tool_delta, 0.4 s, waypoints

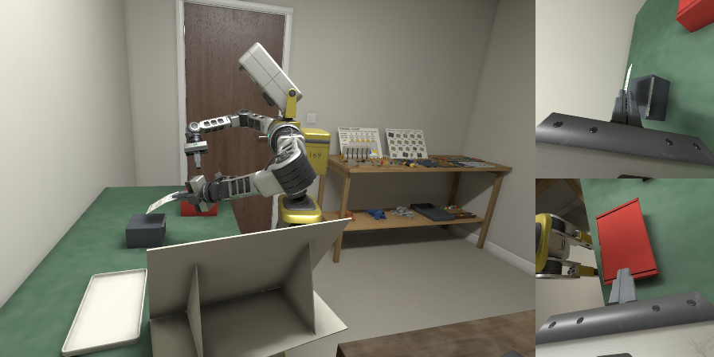R -319 355 1379, 24 77 -59, -97 18 -16, 0. L -288 351 928, -89 29 35, 33 94 7, 0. Base. Camera 517, 2 28 96, 100 -6 0

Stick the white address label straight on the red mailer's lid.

R500500500 L517475513457502476499 B500500500
